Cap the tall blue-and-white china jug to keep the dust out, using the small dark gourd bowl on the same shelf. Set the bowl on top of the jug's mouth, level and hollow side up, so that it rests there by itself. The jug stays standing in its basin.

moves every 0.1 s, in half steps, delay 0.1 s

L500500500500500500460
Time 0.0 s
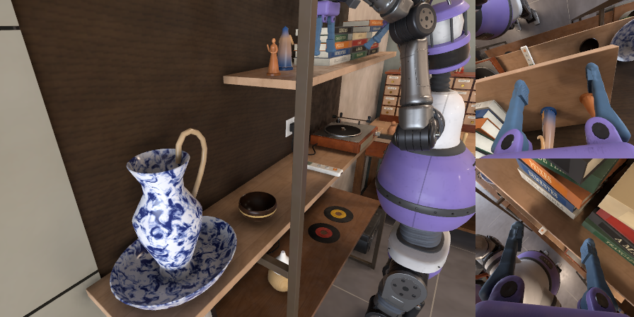C524 R627515547432573491514524596100e700515611 L558516469500600500437500422100e627499483

L490504482493510501460
L475510452483524506460e489502503
L464514432479534507469e483502506
L459516428476540504500e477504506
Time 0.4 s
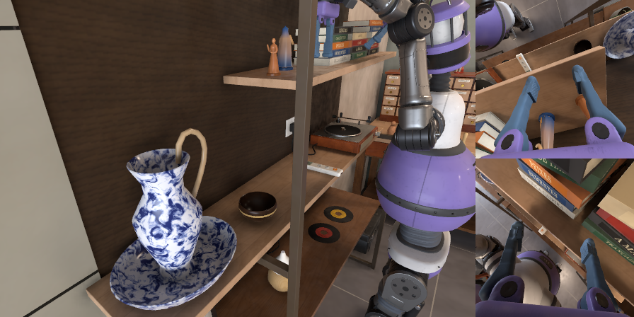C524 R627515547432573491514524596100e700515611 L554517462497600492428492431060e626499483

L462516431476542501500e473506507
L464516435477544497500e470508507
L465516442482548496500e469506506
L466516446486548494500e469506503
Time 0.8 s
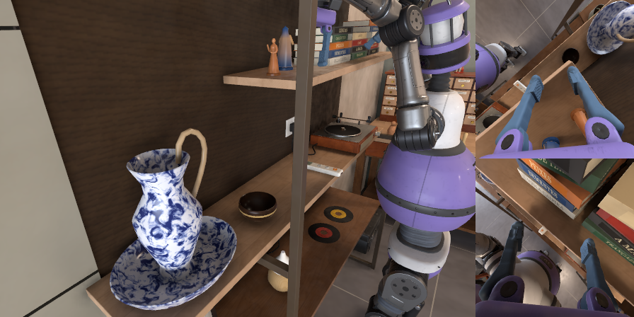C524 R627515548432573491514524596100e700515611 L546521447492597478409483461045e620500484

L471518450489548491500e469506500
L471520456492548491500e469506497
L470524462496548490500e469506494
L472526466499550490500e469506491
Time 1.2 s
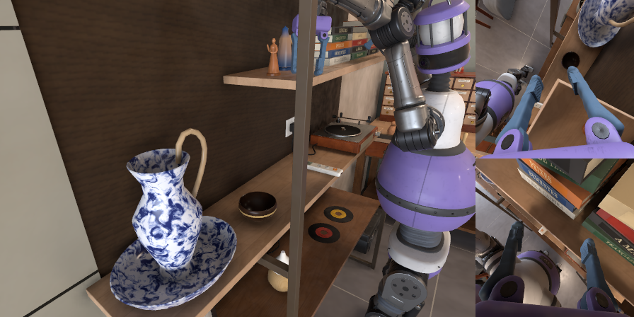C524 R627515547432573491514524596100e700515611 L538525437489596474401488498045e613502484

L473530470501550493500e472506489
L473534473504550493500e472506489
L475536477506550492500e473504484
L475540483509548494500e477502477
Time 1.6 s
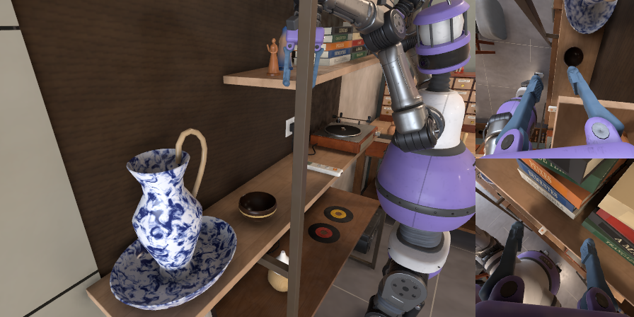C524 R627515547432573491514524596100e700515611 L532532430487597481407494535045e606503481

L475546486511548497500e480502477
L475550489511550500500e482502473
L476556493513548501500e480504477
L475560497513548504500e475506483
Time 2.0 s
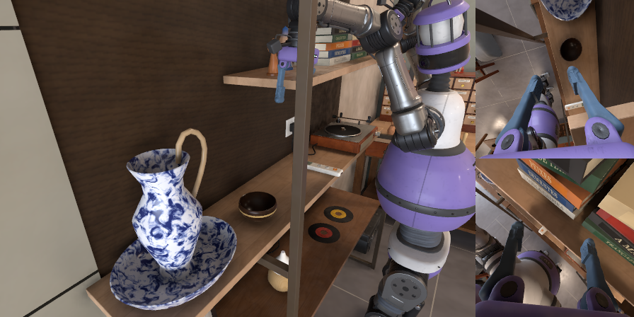C524 R627515547432573491514524596100e700515611 L527543427484599495426491567045e601503476

L473566498514548509500e480504480
L473572501514546511500e482504476
L475576503514544517500e483504477
L475580506513544521500e482506482
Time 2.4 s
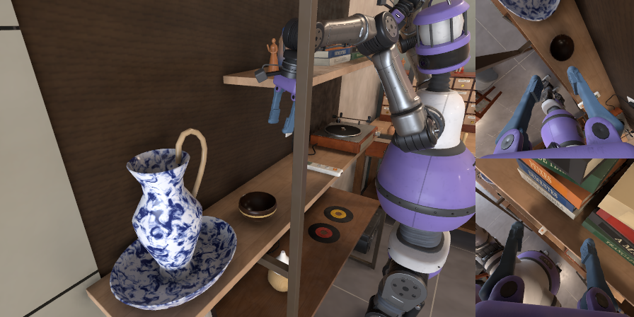C524 R627515547432573491514524596100e700515611 L521559427479597512455479587045e596505471

L475582508510542527500e479510484
L473582507508538531500e485506476
L475582506505536534500e485506470
L476580507503534537500e476512479
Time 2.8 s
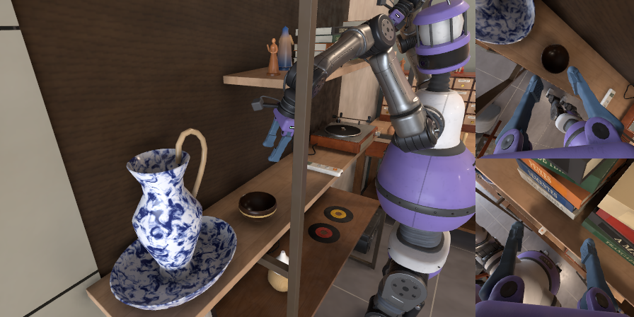C524 R627515548432573491514524596100e700515611 L515577429465589529490466593045e591506466

L477578506498530541500e478512472
L477574506498526544500e480512460
L479570504497524545500e472518457
L479568501494522545500e463526460
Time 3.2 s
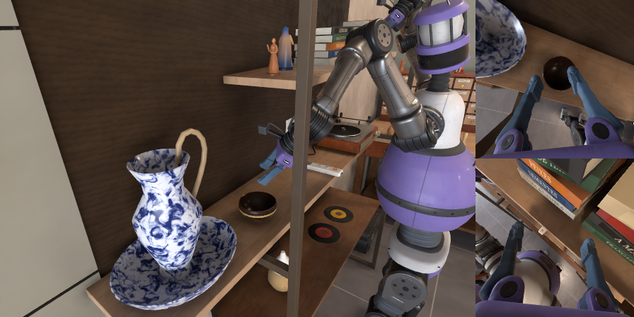C524 R627515548432573491514524596100e700516611 L510594431446575539521467592045e586509459

L480564500493518547500e458534460
L480560500491516548500e463538446
L483550497491514545500e472536435
L487540496491510540500e476536436
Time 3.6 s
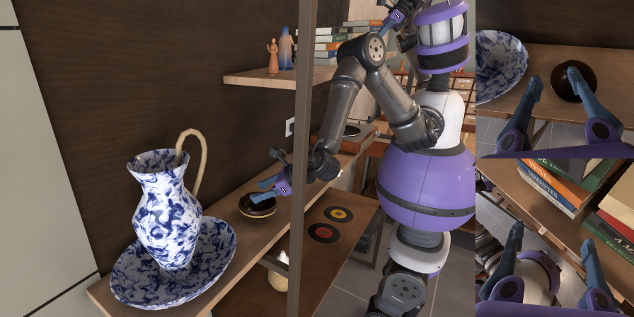C524 R626515548432573491514524596100e700516611 L506607431431558543541481589045e577516449

L492526497493506527500
L497510500496502513500
hold
hold
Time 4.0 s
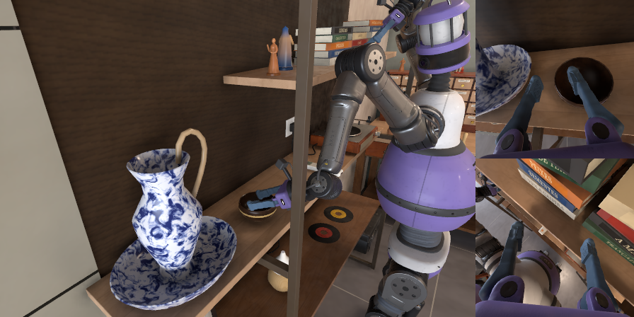C524 R626515547432573491514524596100e700515611 L504613430422544545547495588045e574522440

L497504500
L490522504
L483540508
L480544511
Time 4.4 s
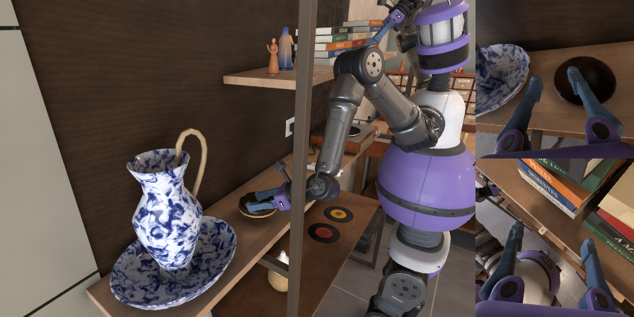C524 R627515547432573491514524596100e700515611 L502617431422544545548495588045e572523439

L482538510
L486530508
L489520506
L493512504
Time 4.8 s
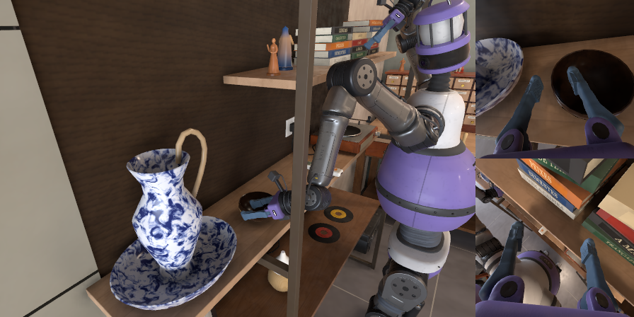C524 R627515547432573491514524596100e700515611 L499624433422544545548495588045e568529437

L499504501
hold
hold
L500500500501500499460
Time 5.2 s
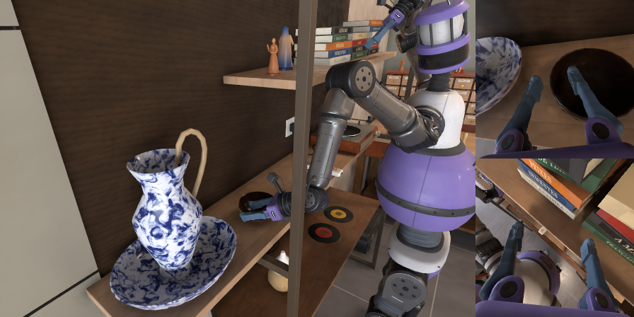C524 R627515547432573491514524596100e700515611 L498625433422544545548495588045e567531437

L500500500501500499460
L500500500500500500460
L500500500500500500479
hold
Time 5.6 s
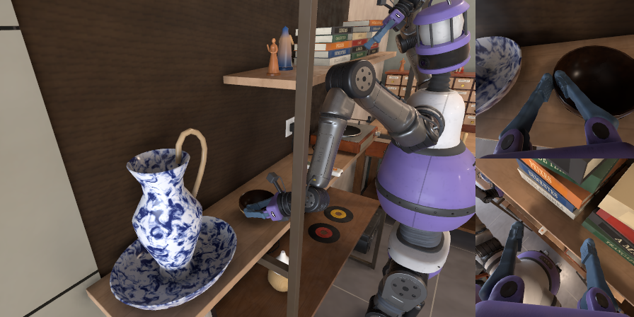C524 R627515547432573491514524596100e700515611 L498625433422544545547494588003e567531437

hold
L501496499e506496494
L504474493500496500500e516480501
L509448486501488501500
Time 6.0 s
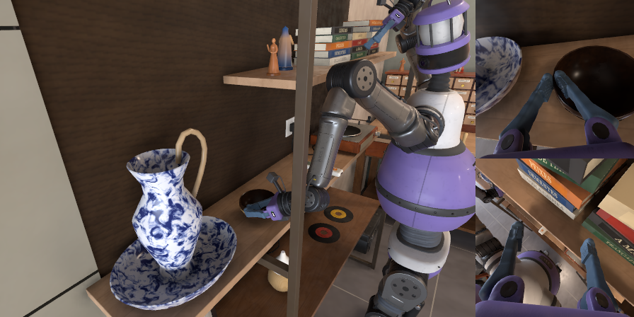C524 R626515547432573491514524596100e700515611 L498624433422544545547494588003e568530436

L516428473504478501500e528450543
L520418463507468501500e532448558
L519414459510460501500e534450571
L516414456510458501500e535456578
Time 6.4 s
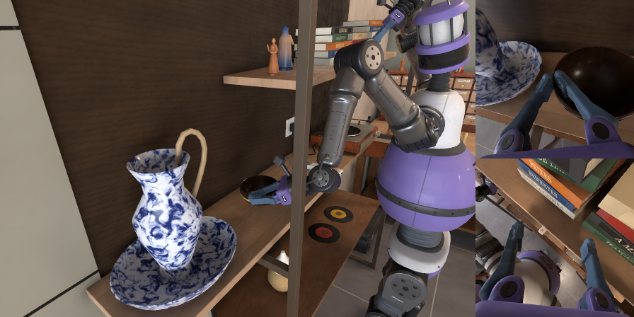C524 R627515547432573491514524596100e700515611 L501610428416543533533491594003e574520445

L512414458508458500500e546456570
L507414462508456500500e546464575
L502410465510456499500e542474588
L494408469508458497500e548476577
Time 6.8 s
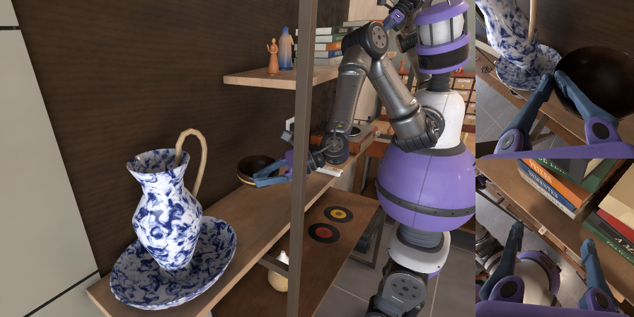C524 R627515547432573491514524596100e700515611 L504589417409541504496483599003e584510461

L486406474506462497500e546484567
L482406479506466497500e538492558
L475408483506470497500e528496545
L468408487503474497500e521498530
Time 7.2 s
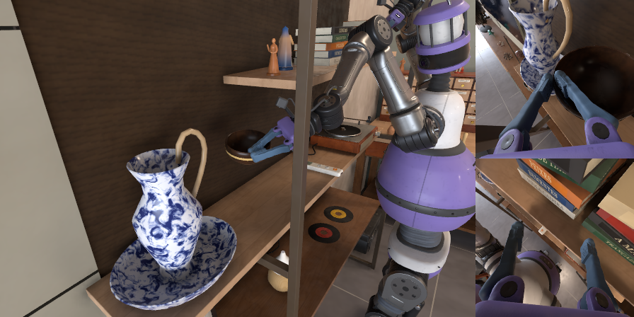C524 R627515547432573491514524596100e700515611 L501568412412544481469479593003e594507476

L459410493500480497500e513498513
L456412496500486497500e494506511
L452414500499494496500
L445418504496502496500
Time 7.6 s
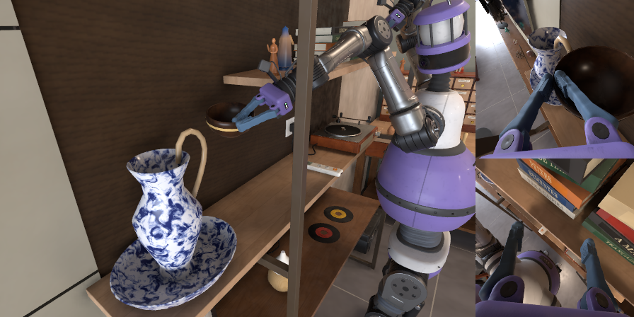C524 R627515547432573491514524596100e700515611 L492547410417546469456480588003e596507481

L439424507493510496500
L436428507492518494500
L436434510492530494500
L441444514490538493500
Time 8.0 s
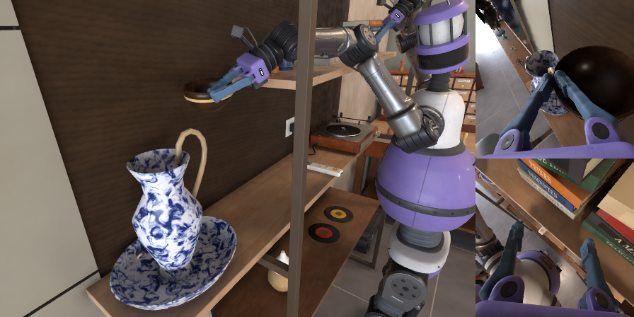C524 R627515548432573491514524596100e700515611 L478530412417549475465488593003e586512479

L452458514493536493500
L466472511494530494500
L483486508497518497500
hold
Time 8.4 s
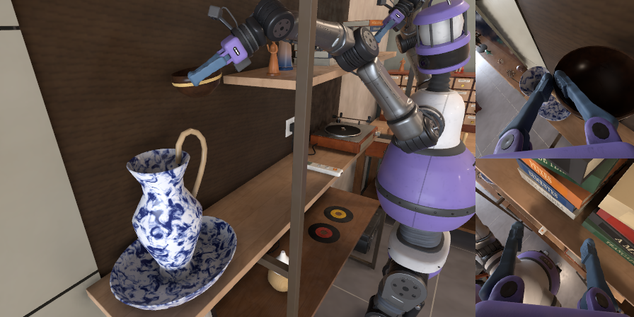C524 R626515547432573491514524596100e700515611 L469523415416553493488494599003e579514464

hold
hold
hold
L487500467499496501500
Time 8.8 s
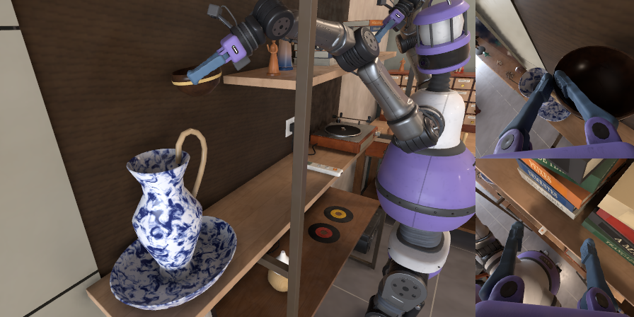C524 R627515548432573491514524596100e700515611 L469522415415553494489494599003e579514462

L475500438497494503500
L466510418496492504500
L465520411496488507500
L468530414494486508500
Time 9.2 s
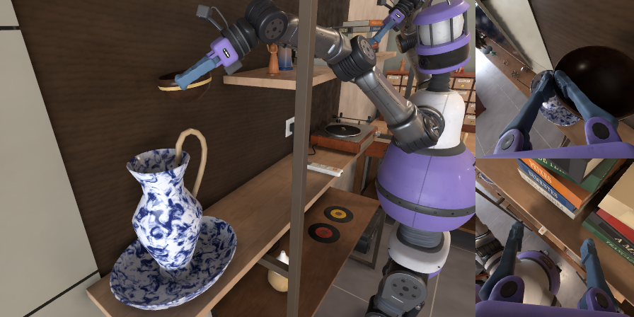C524 R627515547432573491514524596100e700515611 L463524401415551488484496599003e574519453

L471538419493486507500
L471546425493486507500
L472556429493486507500
L478560440494488506500
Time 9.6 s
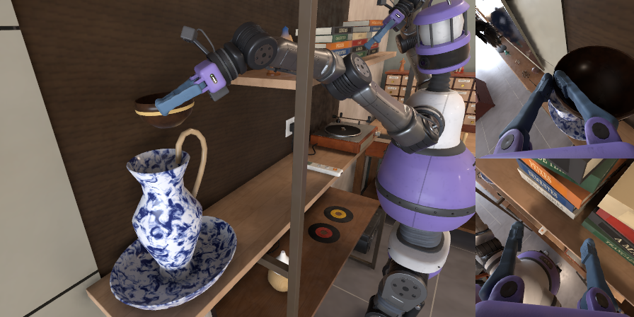C524 R627515547432573491514524596100e700515611 L456533383414546476473500596003e567529442

L483560455496492504500
L490552470
L493544482500498500500
L496534490
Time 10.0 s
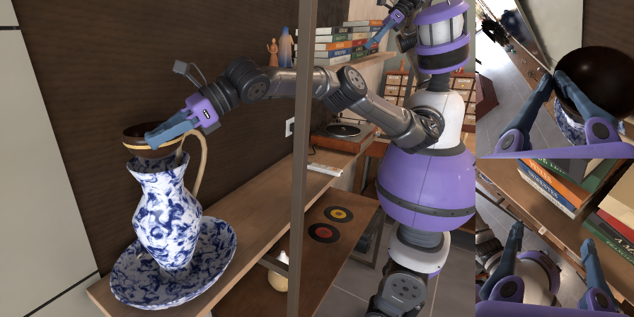C524 R627515547432573491514524596100e700515611 L452546374415543471468502595003e563536437

L499528496
L500522500
L501514501
L501510501
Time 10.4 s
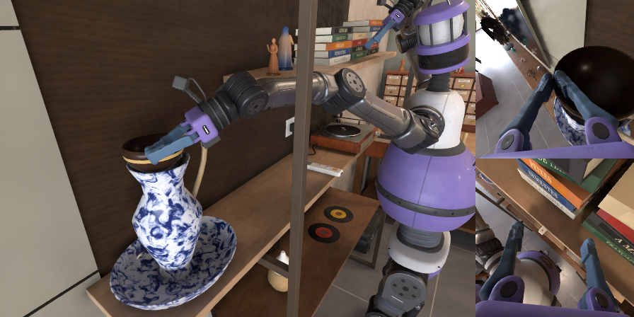C524 R627515547432573491514524596100e700515611 L452552373415543470468502595003e562538438

L501510501
hold
hold
L500508500
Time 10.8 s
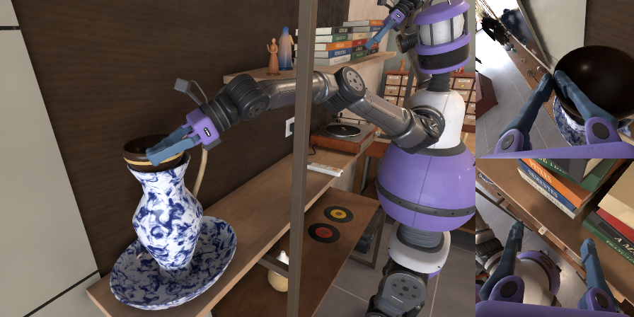C524 R627515547432573491514524596100e700515611 L452552374415542470467501595003e562537439

hold
L500500500500500500500
hold
L497500500
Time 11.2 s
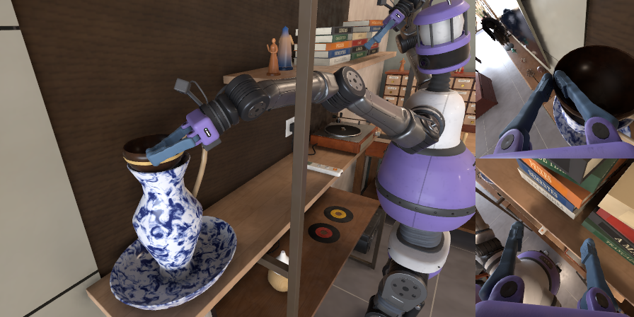C524 R627515547432573491514524596100e700515611 L452552373414542470467501594003e562537439

hold
hold
hold
L500502500500500500522
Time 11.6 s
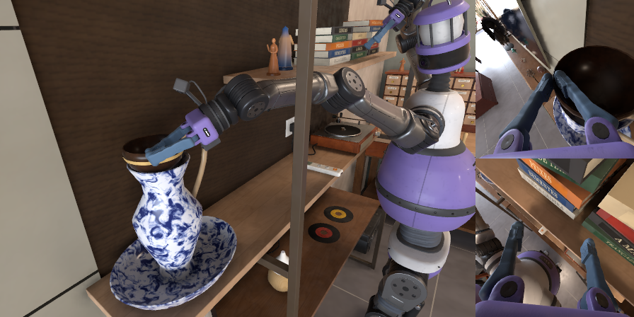C524 R627515547432573491514524596100e700515611 L452552373415542470467501594003e562537439

hold
hold
hold
L501496501
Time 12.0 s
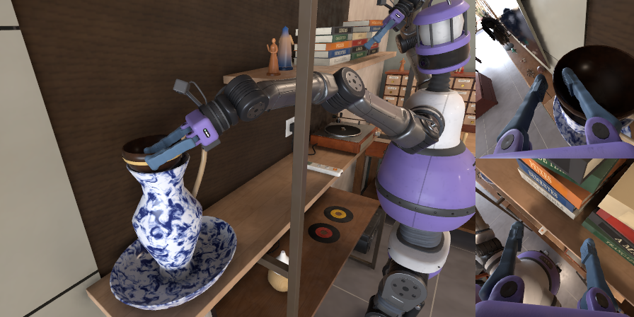C524 R627515547432573491514524596100e700515611 L452553373415542470467501594028e562537439

L507482504500502497500
L513464507
L517444514
L517432523
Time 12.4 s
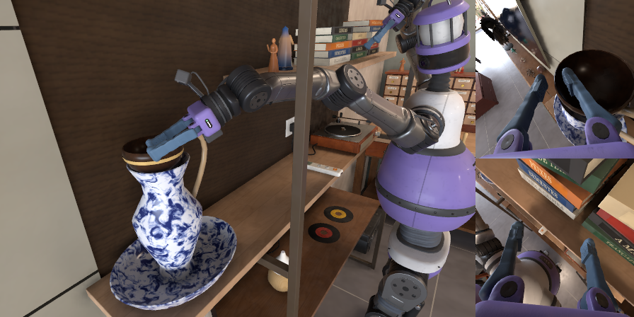C524 R627515547432573491514524596100e700515611 L454547375415544471468501595028e563536439

L518428530
L518430535
L518438538
L514450534
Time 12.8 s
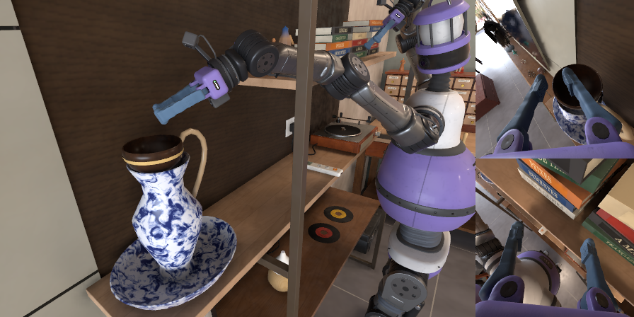C524 R627515547432573491514524596100e700515611 L458532382415543471468502595028e566529443

L508472520
hold
L499502499
hold
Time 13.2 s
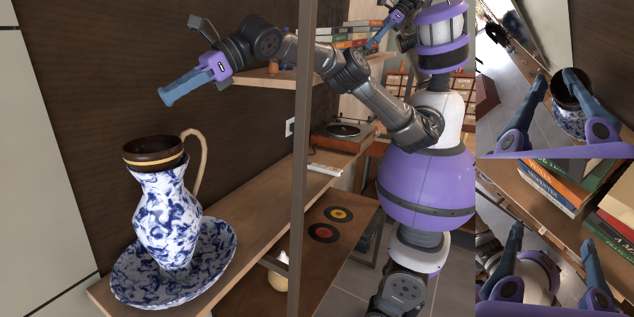C524 R627515547432573491514524596100e700515611 L460526385415543471468502595028e568526447

hold
hold
hold
hold
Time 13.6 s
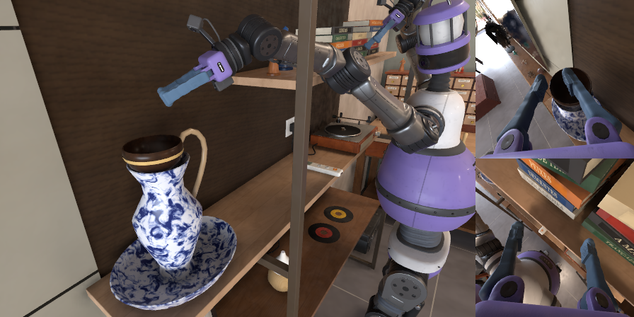C524 R627515548432573491514524596100e700515611 L459526385415543471468502595028e568526447

hold
hold
hold
hold
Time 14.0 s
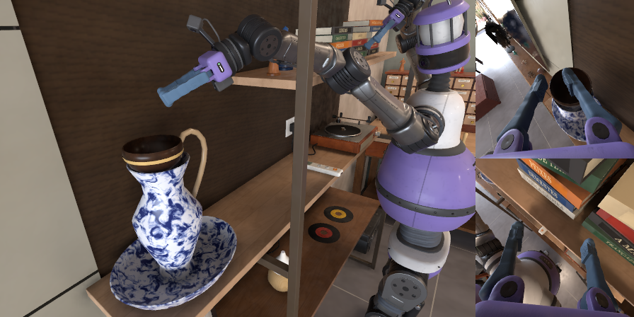C524 R627515548432573491514524596100e700515611 L459526385415543471468502595028e568526447

hold
hold
hold
hold
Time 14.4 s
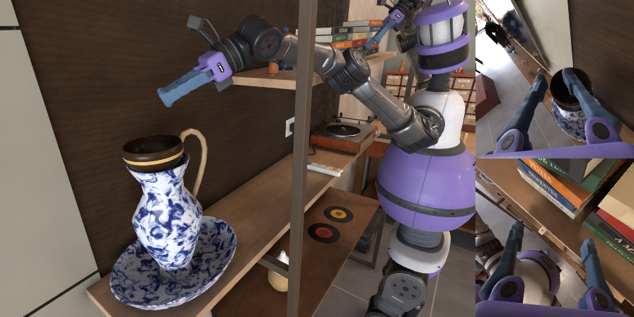C524 R627515547432573491514524596100e700515611 L459526385415543471468502595028e568526447

hold
hold
hold
hold
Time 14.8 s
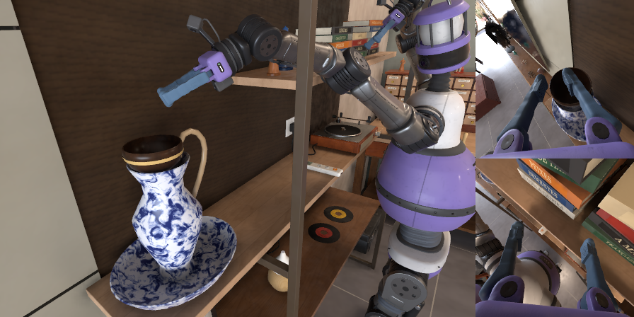C524 R627515547432573491514524596100e700515611 L459526385415543471468502595028e568526447

done
